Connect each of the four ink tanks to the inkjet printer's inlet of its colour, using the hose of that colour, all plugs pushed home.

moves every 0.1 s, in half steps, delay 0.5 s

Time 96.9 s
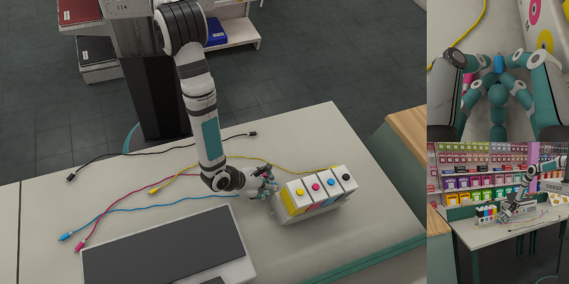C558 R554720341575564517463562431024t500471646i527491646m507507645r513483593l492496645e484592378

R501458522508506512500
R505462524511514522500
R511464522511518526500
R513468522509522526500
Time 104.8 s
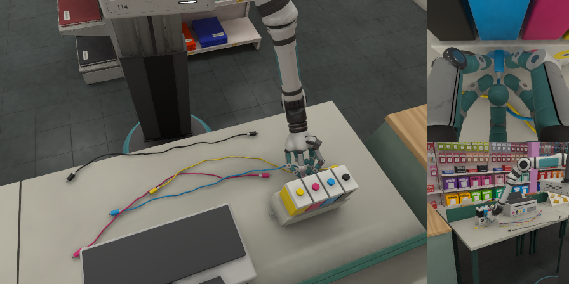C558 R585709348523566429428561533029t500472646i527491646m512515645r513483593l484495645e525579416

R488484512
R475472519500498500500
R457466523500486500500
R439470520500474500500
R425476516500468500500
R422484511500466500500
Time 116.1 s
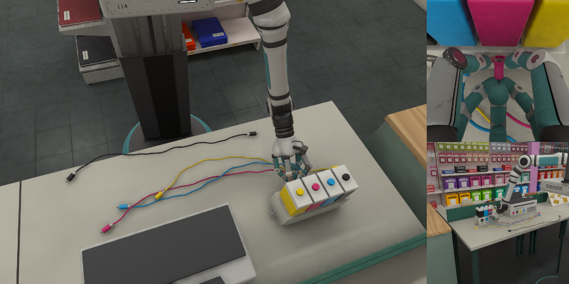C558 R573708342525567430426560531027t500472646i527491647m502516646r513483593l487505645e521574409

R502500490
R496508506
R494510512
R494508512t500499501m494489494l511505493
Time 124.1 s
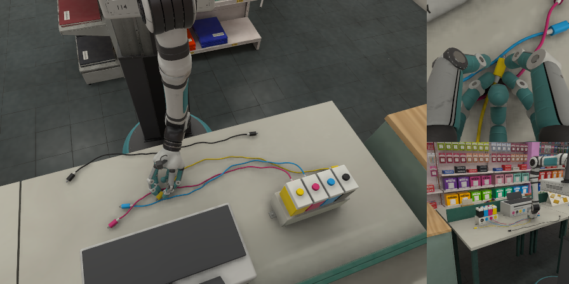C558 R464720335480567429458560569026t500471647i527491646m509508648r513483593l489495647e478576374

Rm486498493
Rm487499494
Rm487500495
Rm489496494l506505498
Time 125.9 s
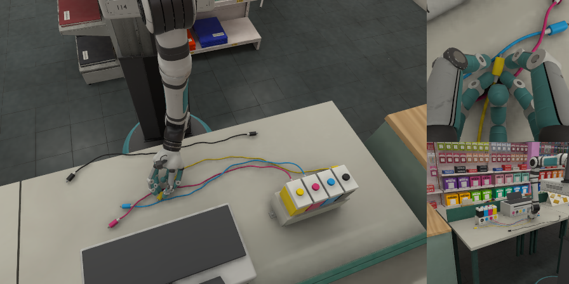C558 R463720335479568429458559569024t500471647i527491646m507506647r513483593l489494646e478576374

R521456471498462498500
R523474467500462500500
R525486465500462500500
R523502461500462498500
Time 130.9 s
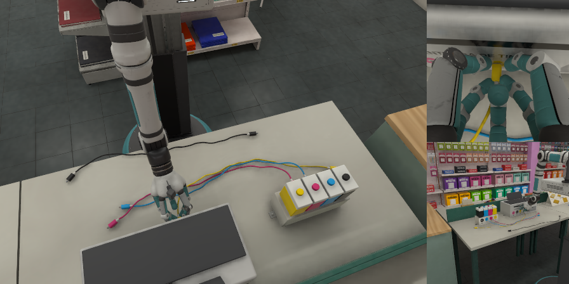C558 R479706308527569433425559531023t500474645i524495645m503512648r513483593l482504647e459564370

Rt500510499i492495499
Rt500509497i493500500
Rt500504497i495505500
Rt500498499i497508500
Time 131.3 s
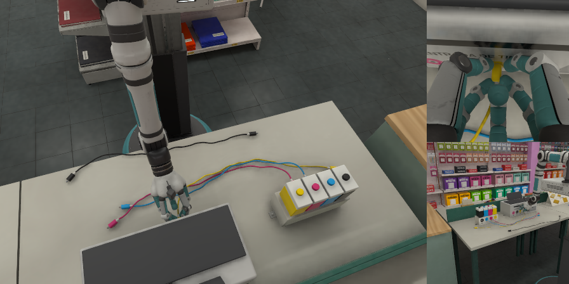C558 R480706308527569433425559530019t500481648i518492645m502513648r513483593l482505647e459564370

Rt500495500i504502502
Ri504500501
hold
Rt500497500
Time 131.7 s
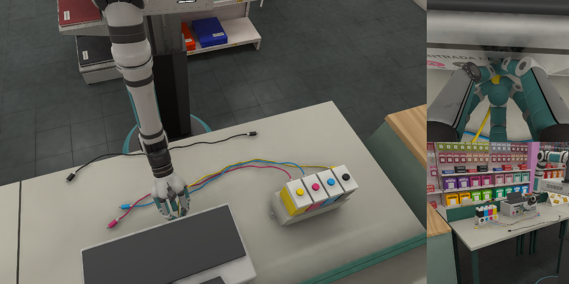C558 R480707307527570434425558531015t500489647i511494645m501514648r513483593l480507647e459564370

Rt500497499i504498501
Ri505497501
R507492472
R500500490t500501502i502499502
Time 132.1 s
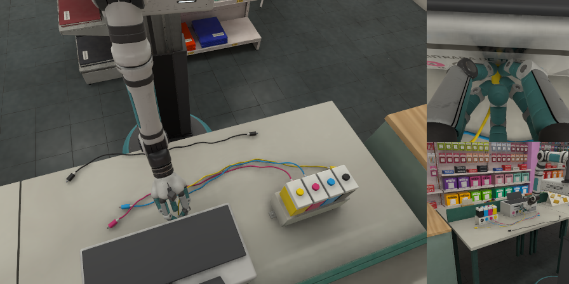C558 R480707307527570434425558531018t500484646i514496646m501514648r513483593l480507647e459564370

R494510508i502498503
R491512516t500501501l520495492
R493508516i499500499m490492493l516501492
R494502512m487495493l513505492
R494500512l512508492
hold
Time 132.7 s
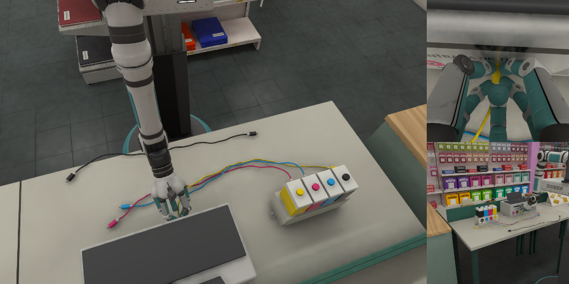C558 R479707308527569433425559530017t500483647i517494647m503511648r513483593l482503647e459565369

hold
Rt500490500i506499500m504505501l495498500
Rt500490499l494498500
Rt500490500i506498500m504505501
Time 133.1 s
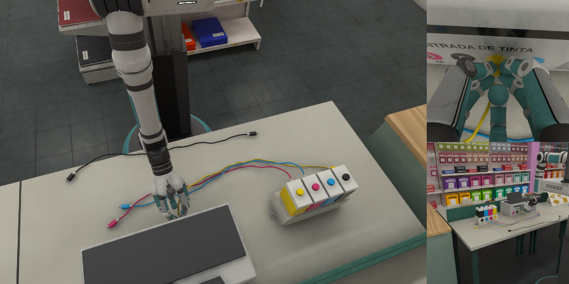C558 R479709310528568432425560529014t500484647i516494647m503507646r513483593l488496646e459566369

Rt500495500i507498500m504505501l495499501
Ri506498500m504505500l499499500
Rm503503500
Rl501500500
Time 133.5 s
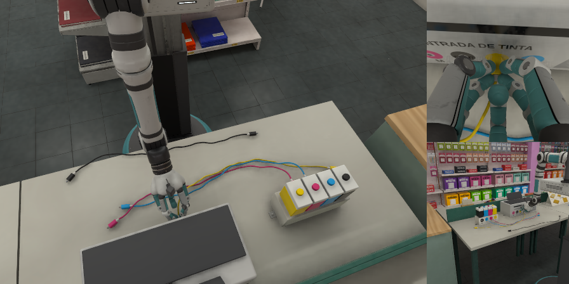C558 R478709311527568432425560529021t500477647i519494647m505509646r513483593l486496646e459566369

hold
Rm501500500
hold
hold
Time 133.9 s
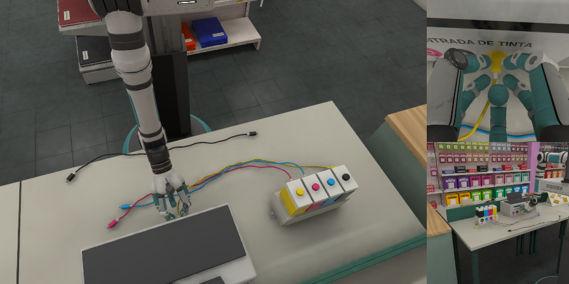C558 R478709311527568432425560529029t500472647i526492646m509515647r513483593l482494646e459566369

R492484512
R483470523500502500500
R475466529500514500500
R467472531500528500500
R463478527498534500500
R459486525498536500500
R459492521500538500500
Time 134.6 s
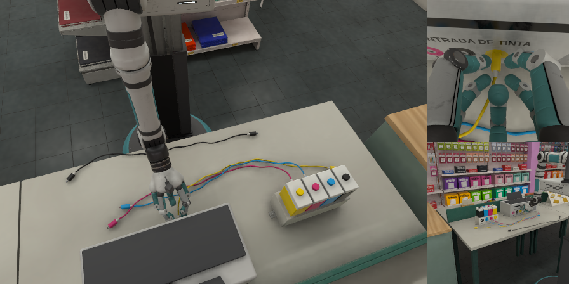C558 R477706313527568432425560529029t500472647i527491647m511515647r513483593l483494646e458563370

R459494519500538500500
R459498517500538500500
R459500515498538500500
R460502513498536502500
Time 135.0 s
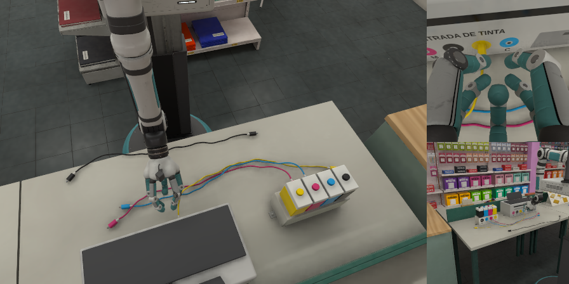C558 R469702319511567427434560545029t500472647i527491647m511515647r513483593l483494646e460558371

R460504511500536502500
R462506509500538500500
R462508507500538500500
R462510505500538502500
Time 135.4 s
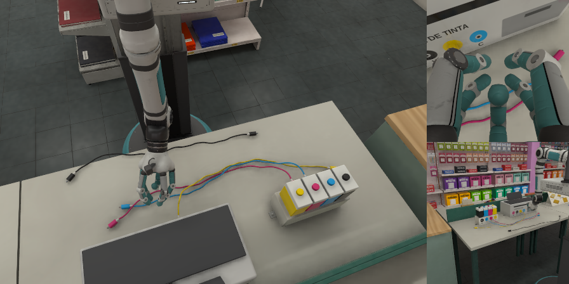C558 R460701322491567426450561562029t500472647i527491647m511515647r513483593l483494646e464557372

R464510503498536502500
R466512501498536500500
R468514499500534500500
R476512495500526500500
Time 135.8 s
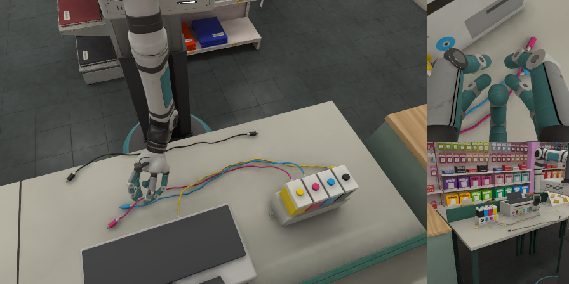C558 R451703324471567432468560573029t500472647i527491647m511515647r513483593l483494646e467559372

R484510495500518500500
R492506498500510500500
hold
R498498502
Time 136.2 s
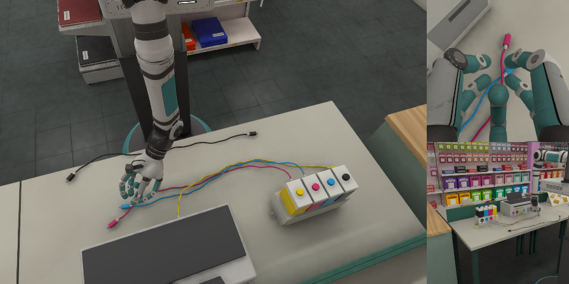C558 R443706324454566441488561578029t500472647i527491647m511515647r513483593l483494646e469563372

hold
R496500500
R488506490500496500500
R477514477500492500500
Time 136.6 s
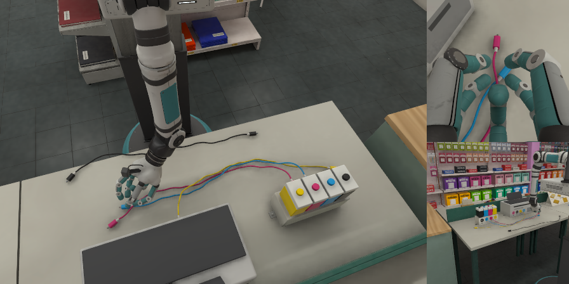C558 R441708323449566446495561579029t500472647i527491647m511515647r513483593l483494646e469565372

R463524465500488500500
R455532456500486500500
R457536459500488500500
R467536467500490500500
R481532479
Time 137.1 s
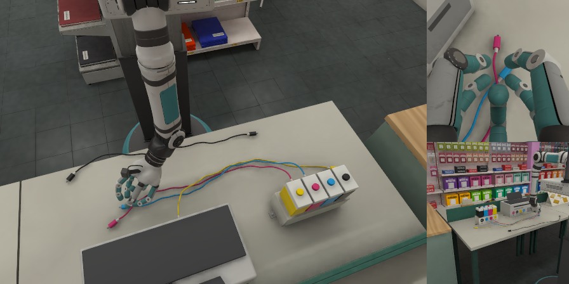C558 R440709322450566445493561579029t500472647i527491647m511515647r513483593l483494646e467567371

R490524490
R494512498
Rr499501501
R496504502r497503504
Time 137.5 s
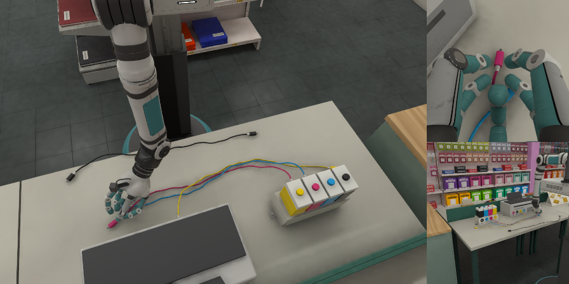C558 R432716313454566441486560578029t500472647i527491647m511515647r513483593l483494646e457575368

Rm500501500r497504506
Rm500502500l499501501
Rm500501500r497504508
Rm496495500r498504509l506502500
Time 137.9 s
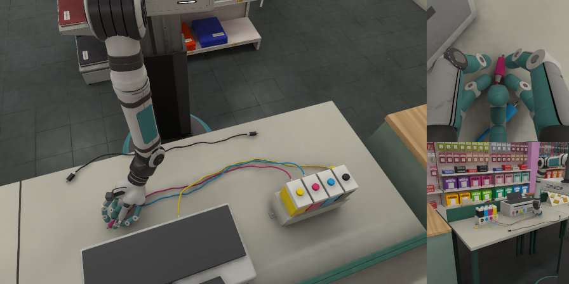C558 R430720310456567440485560578030t500472647i527491647m511514647r513482591l483494646e455578368

Rr498504509
Rm496494500r498504509l506502500
Rm496494499r498504508l506502499
Rm496494499r498504506l506502499
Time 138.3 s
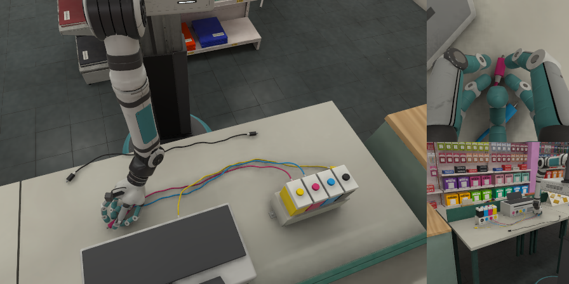C558 R430719310456567440485560579029t500472647i527491647m511515647r512483592l482495647e455578368

Rr498504504l506501499
Rm496495499r498503502l506502499
Rm495494497r498503501l508503497
Rm493493496r498502501l510504495
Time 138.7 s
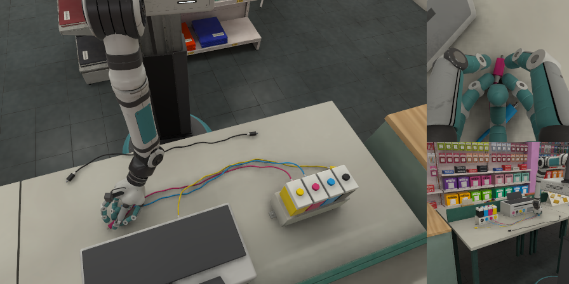C558 R430719310456567441485560579025t500472647i527491647m507510647r512483595l488496648e455577368

Rm492493494r498501503l510505494
Rm493495495r498501505l507506495
hold
hold
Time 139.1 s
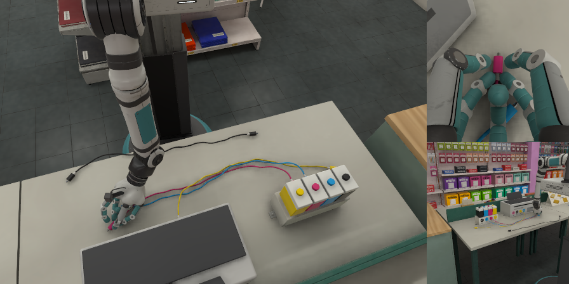C558 R430719310456568441485560579023t500472647i527491647m506508648r512484593l490496649e455577368

hold
Rm494493494r501501502l508503495
Rm494492494r501501503l509503494
Rr502502504
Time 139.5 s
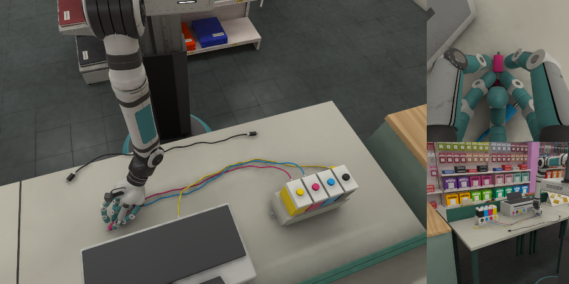C558 R430719310456567441485560579023t500472647i527491647m506507648r512483592l491496648e455578368

Rm493494495r501503506l507505495
Rr499504507
Rr497504506
Rr495503504
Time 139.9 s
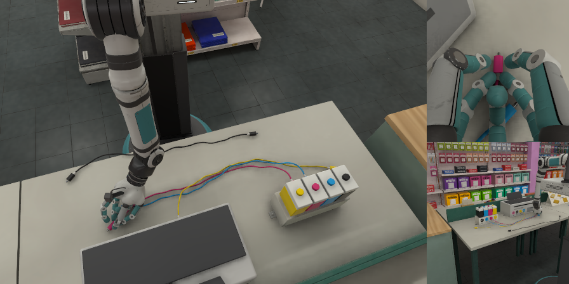C558 R430720310456567441485560579024t500472647i527491647m507507648r512482592l491496648e455578368

hold
hold
hold
hold
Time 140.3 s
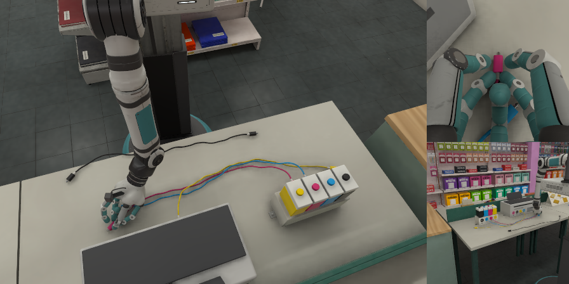C558 R430720310456567440485560579024t500472647i527491647m507506647r514483593l492495647e455578368

hold
hold
R506488508
R514470510498496502500
R536452515496486502500r502499499
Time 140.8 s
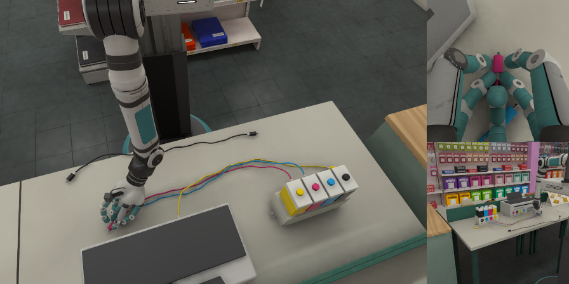C558 R430720310456567440485560579023t500472647i527491647m507506647r512483592l491495647e455578368

R559444522498474500500
R579448527498468500500r502498497
R587458529498466500500
R593470529500464500500
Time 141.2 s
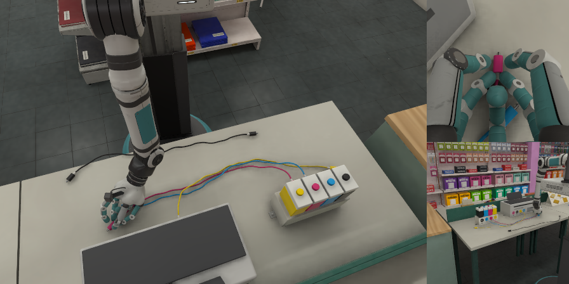C558 R431718310456567440485560579021t500472647i527491647m507506647r510485595l491495647e456575368

R593476529500464500500
R595482529500466500500
R595484527500466500500
R595490527500464500500
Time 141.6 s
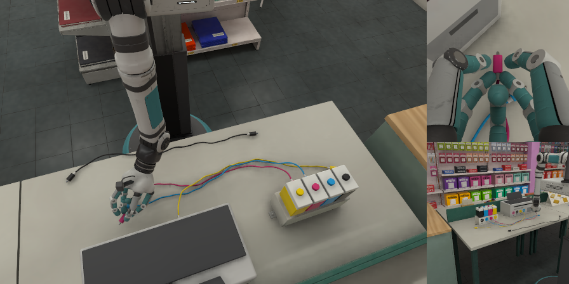C558 R445707315468566432470561573023t500472647i527491647m507506647r512483594l491495647e463564370

R595496525500462498500
R593500521500462498500
R587504517500464498500
R578512511500466498500
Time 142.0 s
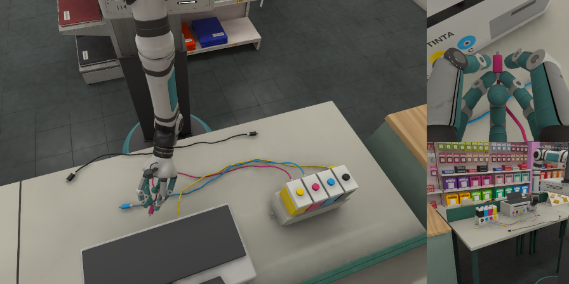C558 R466703321486566426452560563023t500472647i527491647m507506647r512483593l491496647e474559374

R566518504500468500500
R544522497500474500500
R524520493500482498500
R508512494
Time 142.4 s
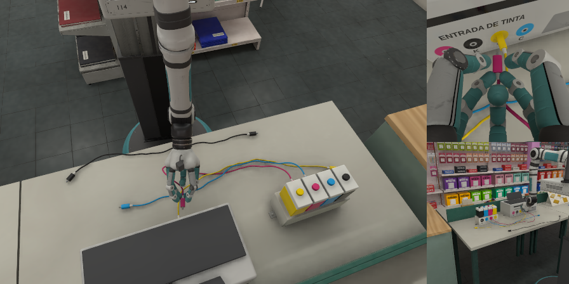C558 R487702325507566425436560548023t500472647i527491647m507506647r512483593l491496647e482559377

hold
hold
hold
R498498494498500500500
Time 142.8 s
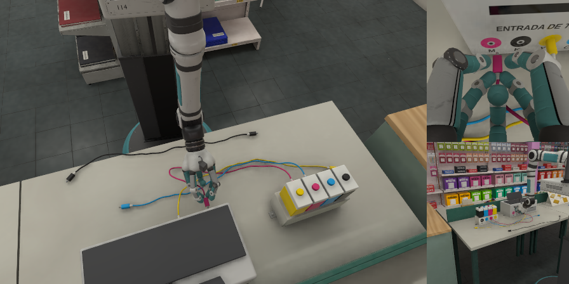C558 R501707326522566428428560534023t500472647i527491647m507506647r512483593l491496647e483564377

R500498488
R502500488
R502502490
R500504492498502498500
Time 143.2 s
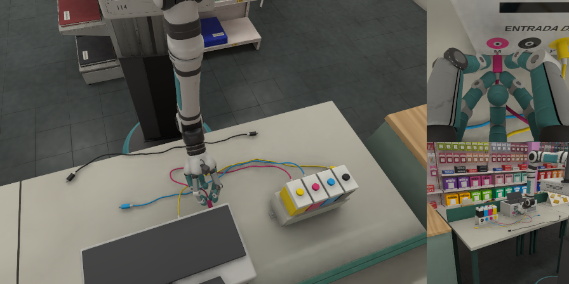C558 R502708325524566429427561532023t500472647i527491647m507506647r512483593l491496647e483565377

R500502494
R500500494500500500500
R502496492
R502494490
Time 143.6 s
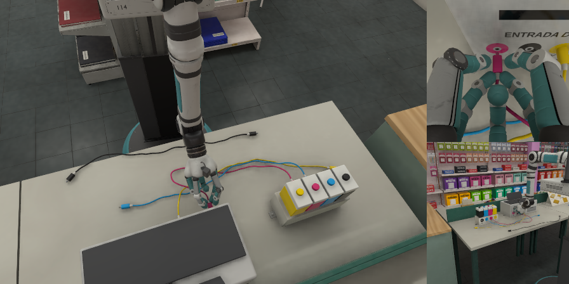C558 R502708322524566428427561532023t500472647i527491647m507506647r512483593l491496647e483566376

R504492486
R505492484
R507492480
R507492478l509502495
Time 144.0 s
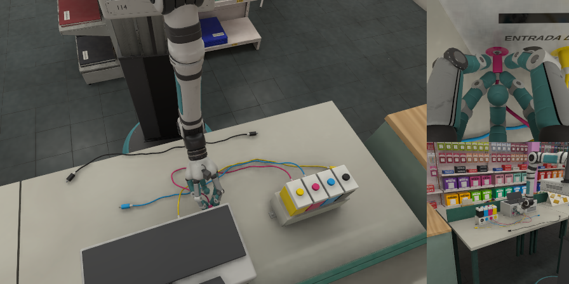C558 R503709321524565428428561532023t500472647i527491647m506507647r512483593l491496647e483567376

R507490476m496491495l510500495
R509490472m497489495
R509490468m496490495l510501495
R509490468
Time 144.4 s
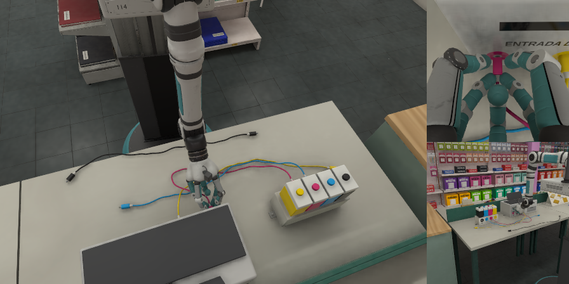C558 R503708319523566428427561532024t500472647i527491647m505509648r512483593l490499647e483566376

R511488466
R511488468
Rt500499500
R509490470
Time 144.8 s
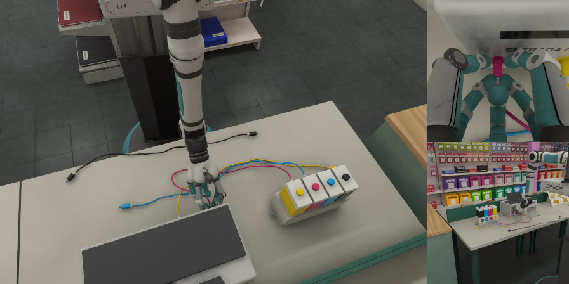C558 R504707318523567429427560533025t500472647i527491647m503512648r512483593l488501648e483565376

Rt500498500i501499501
R509492474t500498499i502498501
R502500488i503497501
R496508504
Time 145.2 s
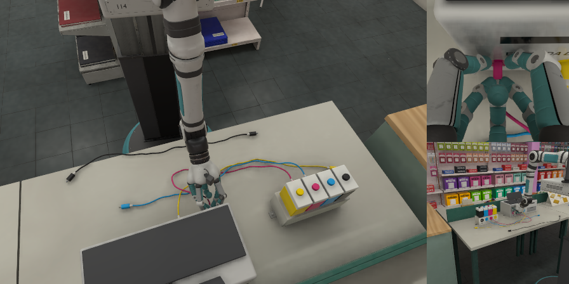C558 R504707317523567430427560533026t500473646i526492646m500515648r512483593l486504648e483565377

R494510512t500500502i500501500
R494506512m496491495l510502495
R494502510t500500501m493494495l507506495
R494500510m492496496
Rl506507496
R496498508500498500500
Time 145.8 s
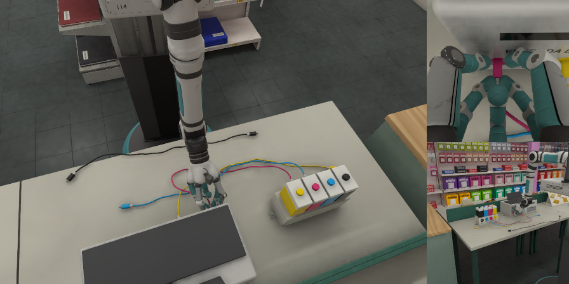C558 R504708318523566429427561532024t500471645i529489647m504510648r512483593l489499648e483566376

hold
hold
Rm504505501l494498501
hold
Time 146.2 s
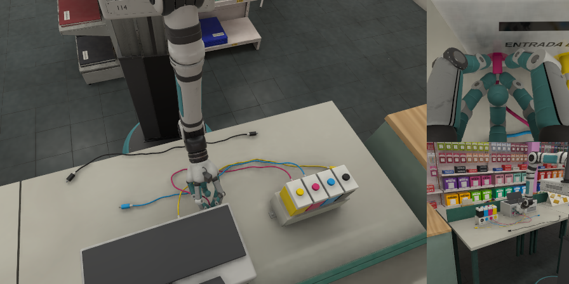C558 R503709319524565428428562532024t500471647i527492647m506508648r512483593l490498647e483567376

Rm504505501l494498501
Rm504505500l494497500
hold
Rm501502499l499499499
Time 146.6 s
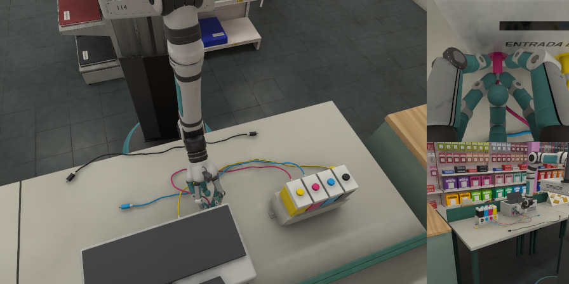C558 R503709319524565428428562531024t500471647i527492647m506509648r512483593l489498648e483567376

R498498502m500500499
Rl501500499
Rm500500499
hold
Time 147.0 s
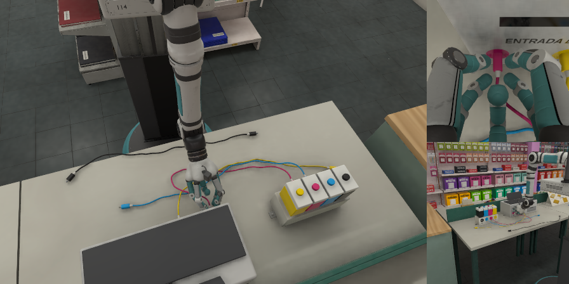C558 R503709320524565428427561531029t500471647i527492647m511514648r512483593l483495648e483567376

hold
R490484512502502500500
R481470521504504502500
R471468525502514504500
R463472525502526506500
R457478523502534508500
R455484519500536510500
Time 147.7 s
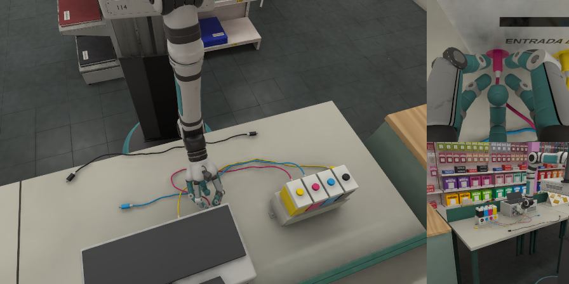C558 R502708321524565428428561532029t500471647i527492647m511515647r512483593l483495647e483566376

R453490514498536508500
R454494512498536508500
R454496510498538508500
R458498509498538506500
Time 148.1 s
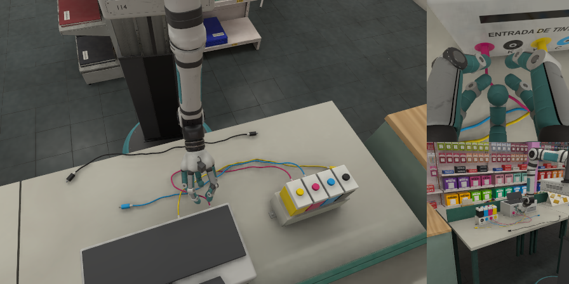C558 R494702326506568427432557547029t500471647i527492647m511515647r512483593l483495647e485558379

R458502509496538504500
R460502507496536504500
R460502505498536504500
R462502503498538502500
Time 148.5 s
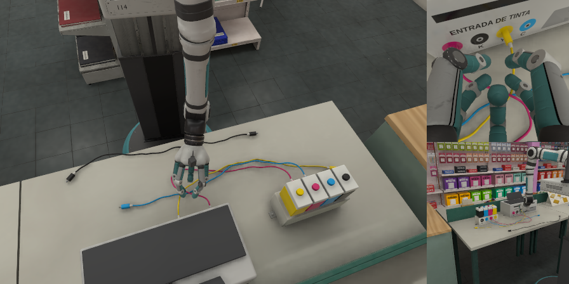C558 R485701328486566427442555561029t500471647i527492647m511515647r512483593l483495647e489558381

R464504503496538500500
R464504503496536500500
R464504501496536500500
R466506501496538498500
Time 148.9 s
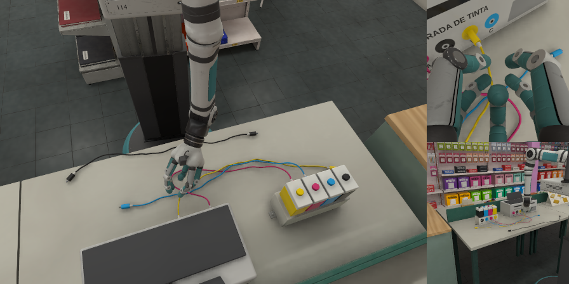C558 R475702330462564433462555574029t500471647i527492647m511515647r512483593l483495647e491560382

R470506501496536496500
R472506501496536494500
R472506499496536494500
R472508497498536494500
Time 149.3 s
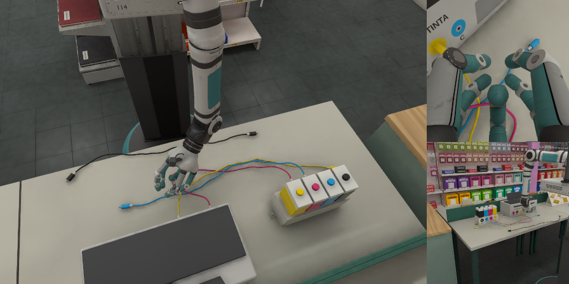C558 R468703330447563442481557580029t500471647i527492647m511515647r512483593l483495647e491563381

R474508497498534492500
R478508497496532492500
R482506497496526494500
R486506500498518496500
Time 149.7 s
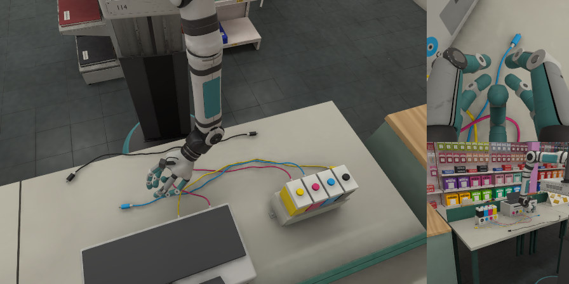C558 R461704330436563457505559580029t500471647i527492647m511515647r512483593l483495647e489566379

hold
hold
R498498500
hold
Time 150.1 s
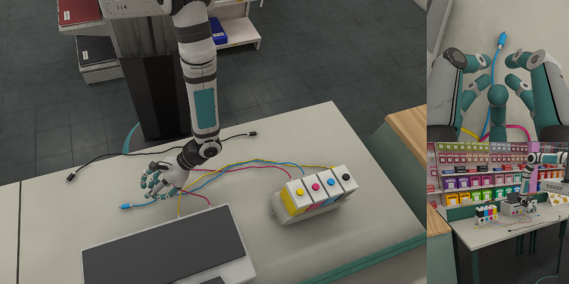C558 R457707330431566471526560575029t500471647i527492647m511515647r512483593l483495647e485568377

R494500500
R482506495
R468514489
R449524480
R435532474
R439538476
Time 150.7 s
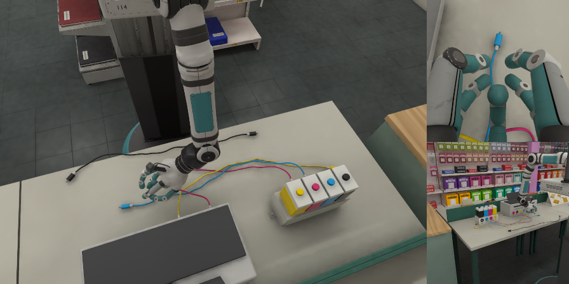C558 R456707330430567473529560574029t500471647i527492647m511515647r512483593l483495647e484569377

R453538482498498498500
R470532491
R482524495
R492512500
